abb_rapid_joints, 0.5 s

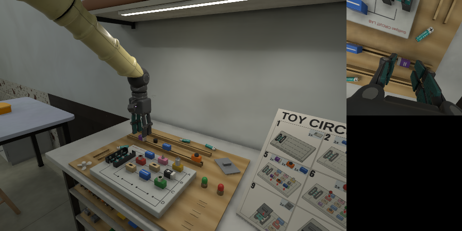R joints 121 -2 -21 74 24 -51 2, 896 -374 872, 0 -1 -100, 46 89 -1, 46. Torso joints 595. Camera 197 -602 1213, 93 12 -35, 13 -99 1
MoveAbsJ [120.8,-1.9,-20.8,74.3,23.9,-51.0,2.3], vmax, fine, tool0;
g_MoveTo 46.2;
Set_torso [595.2];

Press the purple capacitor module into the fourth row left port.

MoveAbsJ [120.1,-1.5,-20.6,74.5,23.9,-50.0,2.0], vmax, fine, tool0;
